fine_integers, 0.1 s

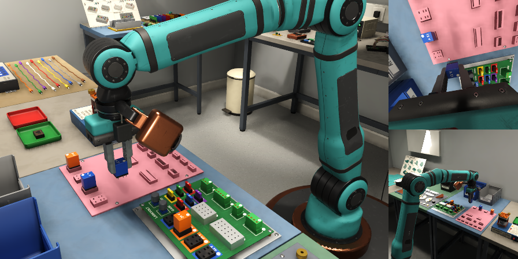R 763 75 97, 0 -1 -100, -97 -26 0, 27. Camera 838 751 512, -30 -84 -45, -94 34 0
76345,7523,9699,24900,-19057,127,2652

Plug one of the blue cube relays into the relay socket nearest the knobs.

71480,14438,9642,24931,-19073,33,0
